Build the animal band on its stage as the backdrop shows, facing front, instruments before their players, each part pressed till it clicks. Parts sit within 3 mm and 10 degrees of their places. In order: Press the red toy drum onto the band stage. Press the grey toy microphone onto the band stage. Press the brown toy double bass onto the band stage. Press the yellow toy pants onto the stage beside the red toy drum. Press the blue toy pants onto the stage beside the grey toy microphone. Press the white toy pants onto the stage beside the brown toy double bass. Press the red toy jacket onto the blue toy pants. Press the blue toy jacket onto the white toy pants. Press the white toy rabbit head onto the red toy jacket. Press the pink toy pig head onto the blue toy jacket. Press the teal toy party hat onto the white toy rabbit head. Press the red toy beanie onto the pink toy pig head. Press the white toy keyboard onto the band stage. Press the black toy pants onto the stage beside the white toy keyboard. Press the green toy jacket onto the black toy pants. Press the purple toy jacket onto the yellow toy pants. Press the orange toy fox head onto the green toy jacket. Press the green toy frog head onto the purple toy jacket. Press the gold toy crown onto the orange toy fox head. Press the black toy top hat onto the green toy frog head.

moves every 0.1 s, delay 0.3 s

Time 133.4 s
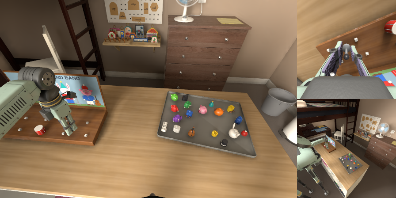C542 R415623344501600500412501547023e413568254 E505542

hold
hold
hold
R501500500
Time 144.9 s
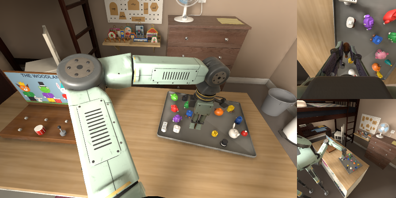C542 R550618347500600500520500598020e463549324 E505542

R493497500e493508499
R484494499e484515497
R469493499500499500500e472511487
R455493498
R442495497499498500500
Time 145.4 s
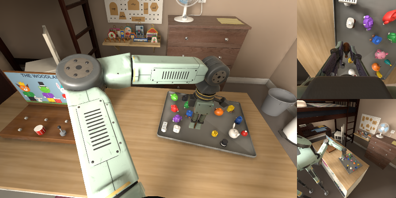C542 R549617347500600500520500598020e462550324 E505542

R435498497
R432501497
R433502497500498501500
R433504497
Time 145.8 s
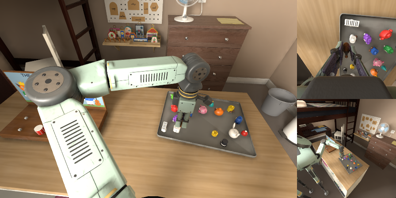C542 R531614346501600501518499598020e446553315 E505542

R432505496500498501500e470502448
R432505497e475501448
R434505497500499501500
R434507497500498501500
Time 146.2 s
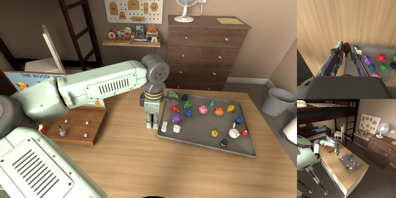C542 R502615345501600500516500599020e427557294 E505542

R432507497
R433506497500499500500
R433507497499498500500
R441508497
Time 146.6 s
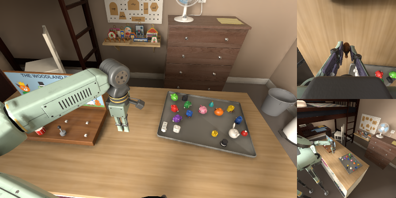C542 R473617343500600500513500599020e417560272 E505542

R449508498500499501500
R463506499
R478505500500499501500
R490503500
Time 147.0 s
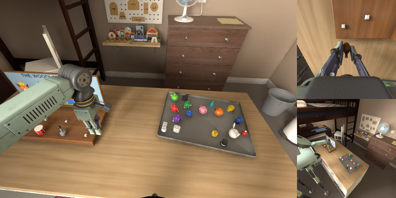C542 R446620342501600500511500599020e414565257 E505542

hold
hold
hold
hold
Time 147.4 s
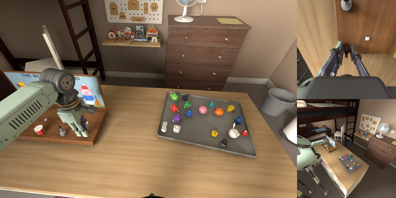C542 R434623341501600500510500600020e413567254 E505542

hold
R501500501
hold
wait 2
R500503500
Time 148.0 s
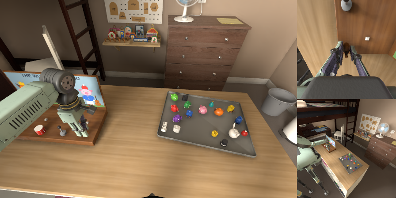C542 R434622341500600500510500600020e413567254 E505542

R500506500
R500508500
R500508500
R500510500501500500500
R500510500
